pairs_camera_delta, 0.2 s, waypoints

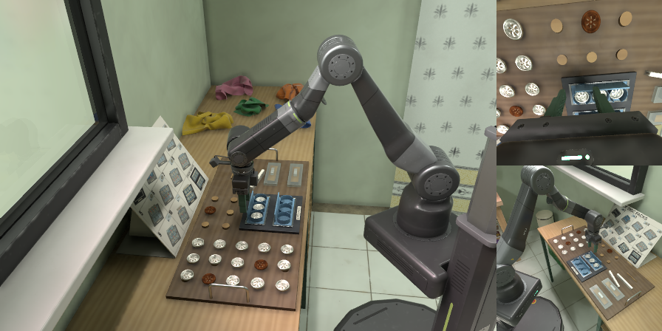R -11 118 1404, 5 84 54, 16 -54 83, 52. Base. Camera 938, -5 -84 -53

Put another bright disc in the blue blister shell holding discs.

position x=-43 y=+21 z=-25 rotation rx=-0.2 ry=+0.0 rz=+0.1 | base forward=+0 left=+0 turn_left=+0.0
